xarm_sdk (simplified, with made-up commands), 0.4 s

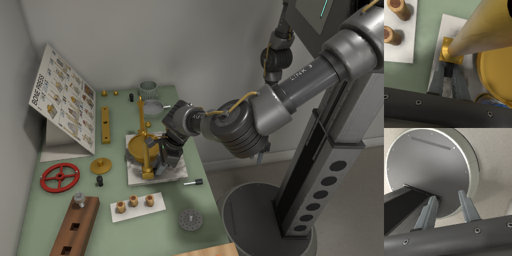R 83 -172 523, 3 24 -97, 47 -86 -19, 40. L 547 139 803, 37 6 -93, 18 -98 0, 15. Base. Camera 492 785 1572, -6 -75 -66, -100 3 6
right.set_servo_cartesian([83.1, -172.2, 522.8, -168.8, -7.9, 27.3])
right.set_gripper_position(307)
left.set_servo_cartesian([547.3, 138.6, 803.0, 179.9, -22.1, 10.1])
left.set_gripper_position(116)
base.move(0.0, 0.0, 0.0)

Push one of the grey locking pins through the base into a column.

right.set_servo_cartesian([83.3, -172.2, 522.7, -168.7, -7.9, 27.3])
left.set_servo_cartesian([549.6, 138.8, 802.9, 179.9, -22.1, 10.1])
left.set_gripper_position(194)
base.move(-0.2, 0.0, 0.0)
